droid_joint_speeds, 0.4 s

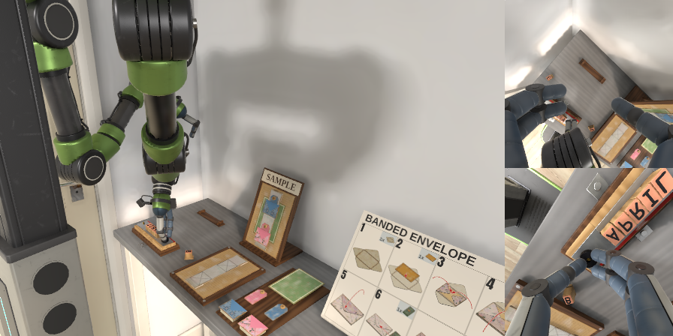R joints -55 31 40 11 -110 18, 338 178 53, 0 -1 -100, 79 61 0, 5, tips 0 -12 146, 12 11 147, -12 10 147. L joints 17 1 129 43 -96 114, 508 264 335, 34 4 -94, 47 -87 14, 51, tips 0 34 131, 12 -33 133, -12 -33 133. Torso joints 782. Base. Camera -319 -789 727, 70 62 -36, 66 -75 0

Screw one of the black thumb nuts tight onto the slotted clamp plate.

[0.16, -0.30, 0.48, 0.72, 0.41, 1.33, 1.00, 0.000, 0.000, 0.000, 0.000, 0.000, 0.000, 0.000, 0.000, 0.000, 0.00, 0.00, 0.00, 0.00, 0.00, 0.00, 0.60, 0.000, 0.000, 0.000, 0.000, 0.000, 0.000, 0.000, 0.000, 0.000, 0.000, 0.000, 0.000, 0.000]
